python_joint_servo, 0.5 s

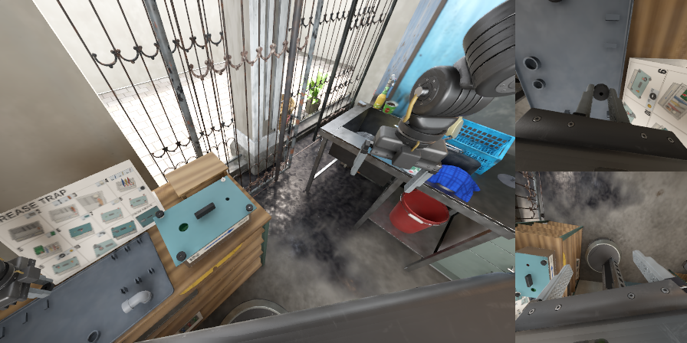R joints 145 54 -125 139 -76 29 -156, 358 -350 431, 0 0 -100, -58 -81 0, 110. L joints 80 85 -113 96 -57 -4 31, 323 618 118, 1 0 -100, 93 36 1, 26. Torso joints 890. Base. Camera 129 -11 764, 66 -10 -74, -15 -99 0
right.servo_j([2.535, 0.944, -2.187, 2.420, -1.318, 0.502, -2.722])
right.gripper.move(0.110)
left.servo_j([1.395, 1.490, -1.975, 1.680, -0.989, -0.078, 0.534])
left.gripper.move(0.026)
torso.move(0.890)
base.move(0.000, 0.000, 0.000)

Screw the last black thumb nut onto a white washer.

left.servo_j([1.439, 1.289, -1.857, 1.855, -1.183, -0.146, 1.167])
left.gripper.move(0.001)
